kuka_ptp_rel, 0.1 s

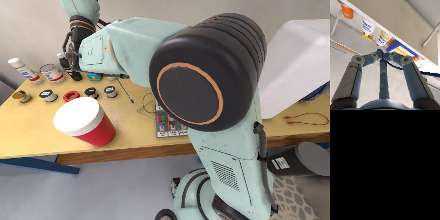R joints -49 26 84 -146 77 40, 556 403 618, 78 0 63, 4 100 -4, 6, tips 0 -17 148, 7 -1 143, -9 0 143. Torso joints 317. Base. Head -5 55. Camera 40 204 639, 57 -5 -82, -9 -100 0

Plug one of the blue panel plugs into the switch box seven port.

PTP_REL {A1 -0.20, A2 2.17, A3 -5.57, A4 -0.42, A5 0.81, A6 1.45}
GRIP(3.0)
